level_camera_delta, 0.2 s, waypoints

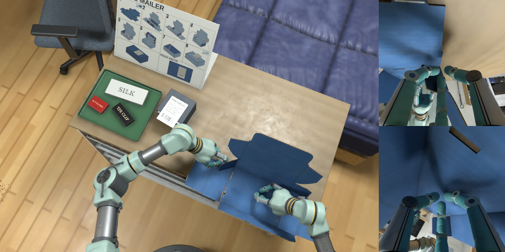R 267 1289 187, -49 79 37, -43 14 -89, 11, tips 0 -14 146, 12 7 146, -12 6 147. L 119 1269 317, 64 76 -13, -9 24 97, 13, tips 0 14 147, 12 -7 146, -12 -8 147. Base. Camera 2052, 0 94 34, 100 0 0

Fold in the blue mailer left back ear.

R502511498498500500526t500500500i536513507m500500500 L500500470500500500501t500501500i500500500m500500499 B500500500
